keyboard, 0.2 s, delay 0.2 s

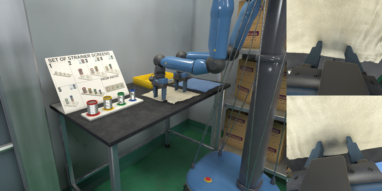R 248 408 1318, 1 100 0, -68 1 74, 58. L 92 407 1176, 0 100 0, 68 0 -74, 58. Base. Camera 1223, -1 32 95, 100 2 0

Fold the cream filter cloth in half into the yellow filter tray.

R> d1 w1 x8 L> a1 s1 x10
